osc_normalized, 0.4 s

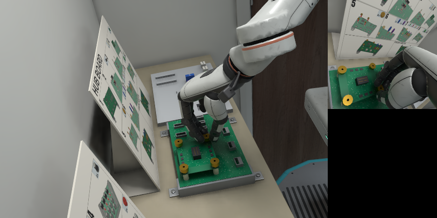R 523 214 59, 0 0 -100, 79 -61 0, 6, tips 15 52 176, 34 76 176, 9 83 178, -14 61 80, -31 60 72. Camera 529 809 561, 11 -82 -57, -99 -2 -17

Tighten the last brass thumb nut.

[0.003, 0.000, -0.001, 0.000, 0.000, 0.000, 0.86, -0.086, -0.155, 0.043, 0.017, 0.057, 0.012, 0.004, 0.099, 0.039, 0.000, 0.000, 0.000, 0.000, 0.000, 0.000]
